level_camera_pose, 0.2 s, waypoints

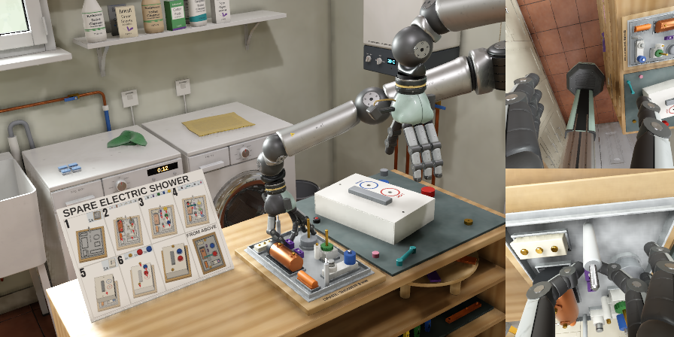R 45 848 1492, 15 97 -17, 85 -4 52, 11, tips 0 -16 145, 23 78 145, 0 14 146, -23 79 144. L 292 465 1119, 0 100 0, -29 0 96, 126, tips 0 76 145, 23 -74 147, 0 -74 147, -23 -74 147. Base. Camera 903, -2 38 92, 100 6 0
R511712623515597483585496552011t500500500i500500500m500500500r500500500 L573616530500600500471500596126t500500500i500500500m500500500r500500500 B500500500

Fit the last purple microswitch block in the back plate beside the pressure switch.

R511713623515598483585496552000t500506498i500501500m500491496r500500501
